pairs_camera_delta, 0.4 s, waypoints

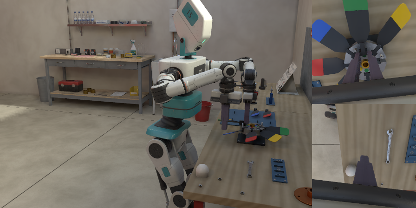R 311 104 1403, 0 97 26, 89 12 -45, 0. L 509 92 1739, 1 97 26, 32 -24 92, 20. Base. Camera 651, -1 -97 -26

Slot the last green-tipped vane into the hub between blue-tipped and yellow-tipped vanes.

R: position x=+0 y=+0 z=+0 rotation rx=-0.1 ry=+0.0 rz=-0.1 grip=+1 | L: position x=+0 y=+4 z=+1 rotation rx=+0.0 ry=-0.1 rz=+0.1 grip=-20 | base forward=+0 left=+0 turn_left=+0.0
